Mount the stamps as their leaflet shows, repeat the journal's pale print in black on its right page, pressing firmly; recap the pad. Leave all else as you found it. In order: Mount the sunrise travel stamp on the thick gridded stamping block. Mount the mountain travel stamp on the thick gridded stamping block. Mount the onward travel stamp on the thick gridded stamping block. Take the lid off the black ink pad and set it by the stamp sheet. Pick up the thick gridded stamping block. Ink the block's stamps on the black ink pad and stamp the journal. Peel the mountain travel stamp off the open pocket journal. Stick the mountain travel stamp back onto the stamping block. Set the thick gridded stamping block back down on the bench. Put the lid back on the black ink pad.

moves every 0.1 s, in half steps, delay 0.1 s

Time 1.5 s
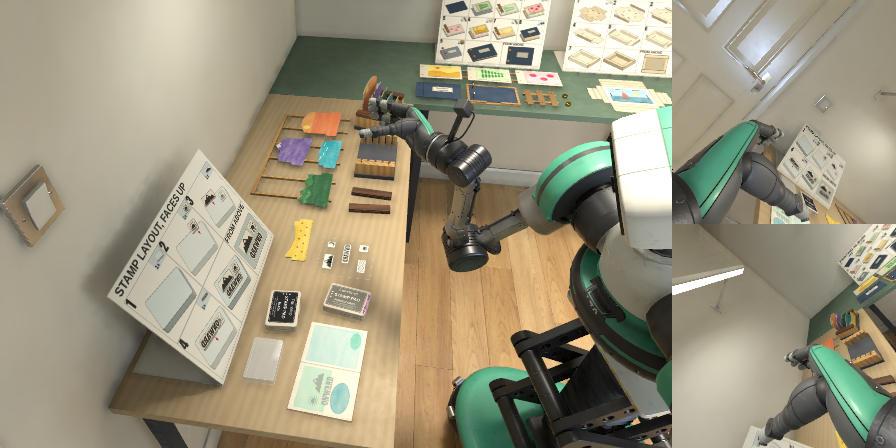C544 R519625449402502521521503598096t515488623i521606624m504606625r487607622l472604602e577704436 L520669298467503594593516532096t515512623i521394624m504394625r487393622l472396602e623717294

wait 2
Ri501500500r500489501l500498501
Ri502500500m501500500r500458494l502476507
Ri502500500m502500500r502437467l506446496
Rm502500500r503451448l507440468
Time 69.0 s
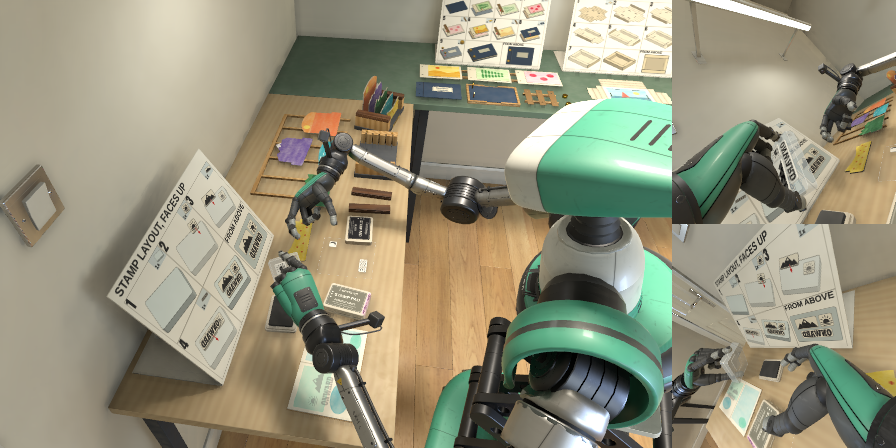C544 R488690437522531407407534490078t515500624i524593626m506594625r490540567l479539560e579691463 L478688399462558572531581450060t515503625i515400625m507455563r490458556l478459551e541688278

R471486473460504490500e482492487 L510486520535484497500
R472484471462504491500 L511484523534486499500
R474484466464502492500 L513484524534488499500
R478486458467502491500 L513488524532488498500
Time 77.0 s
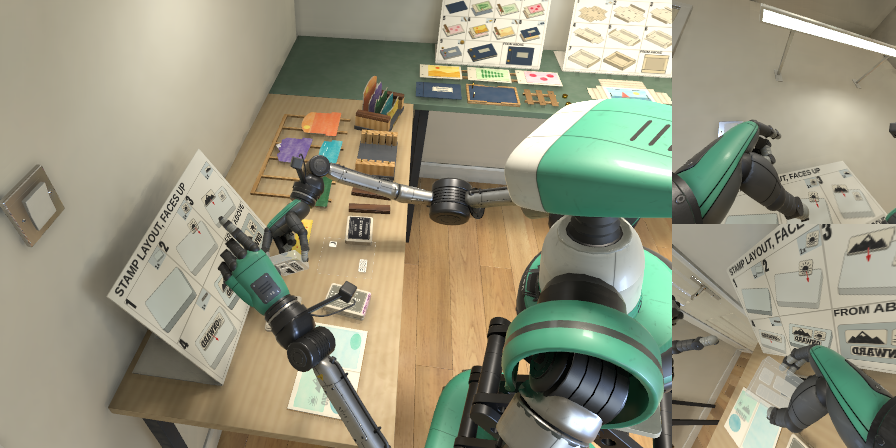C544 R477689409525544413406532489056t515513624i524583625m506584625r490543556l478542551e569685455 L460651388450526583539592495072t515512623i515394623m507456574r490460566l479461559e542699289

R492508489537500511500
R492506489537498511500
R494508490537498511500
R494510488537500511500
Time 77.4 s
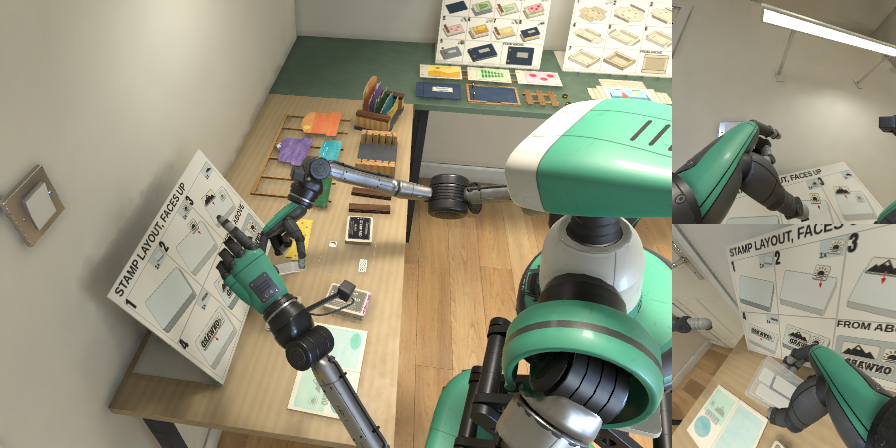C544 R475692407521566428404526496056t515513624i524583625m506584625r490543556l478542551e568682456 L460650388450525583539592495072t515512623i515394623m507456574r490460566l479461559e541699289

R494510488537500511500
R494510488537498511500
R493508488537498511500
R493510488537500511500
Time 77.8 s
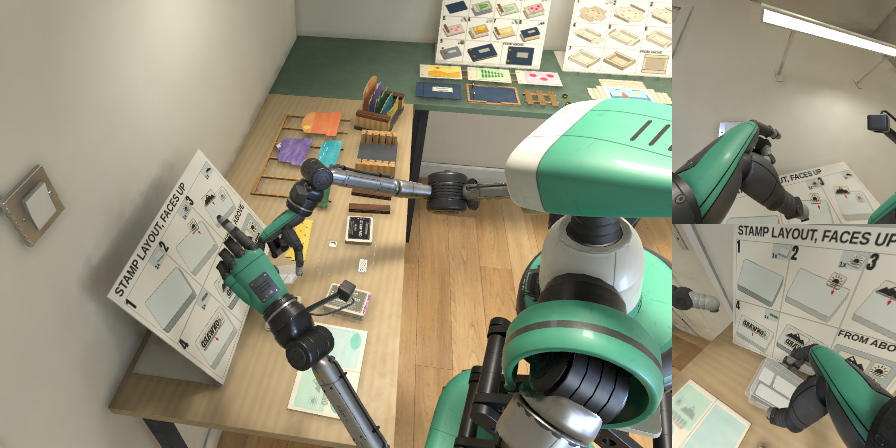C544 R473695406516584448402519501056t515513624i524583625m506584625r490543556l478542551e566679456 L460650388450525583539592495072t515512623i515394623m507456574r490460566l479461559e541699289

R493510488537500511500
R495510487539498512500
R495512487537498511500
R495510487537500511500
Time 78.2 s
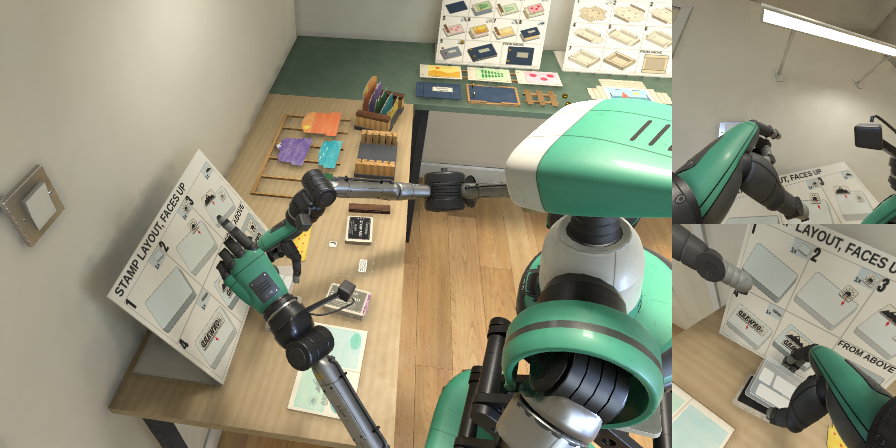C544 R472697404508596472401510504056t515513624i524583625m506584625r490543556l478542551e564677454 L460651388450525583539592495072t515512623i515394623m507456574r490460566l479461559e541699289

R494510488533500509500
R494508488530498508500
R495508491523498507500
R498506495519500507500e493488497
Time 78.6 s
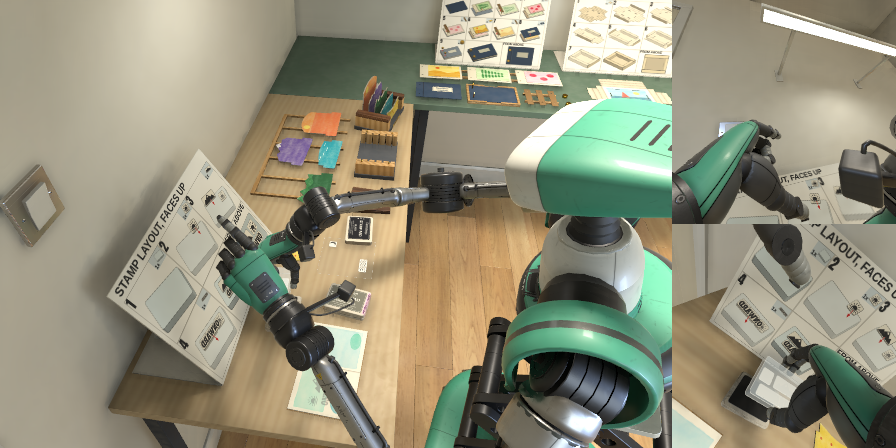C544 R470700402502600494400503505056t515513624i524583625m506584625r490543556l478542551e562674451 L460651388450525583539592495072t515512623i515394623m507456574r490460566l479461559e541699289

R499502497
R500498500504500502500
hold
hold
hold
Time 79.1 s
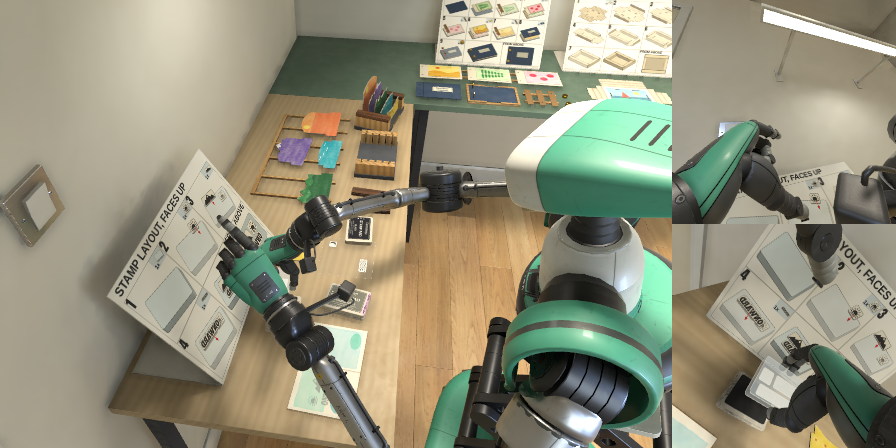C544 R470701402500600500400500505056t515513624i524583625m506584625r490543556l478542551e561673451 L460650388450525583539592495072t515512623i515394623m507456574r490460566l479461559e541699289

hold
hold
Rt504537490i498480497m500480496
hold
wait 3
